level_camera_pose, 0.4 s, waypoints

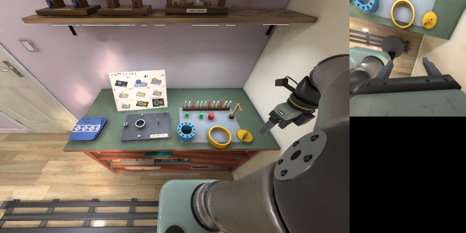R 370 364 248, 1 100 0, 95 -1 30, 82. Base. Head 0 50. Camera 725, 0 77 64, 100 0 0
R593591312501600500595499530082 B500500500 E500500

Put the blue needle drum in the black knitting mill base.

R569603323500600500586500551073 B500499500
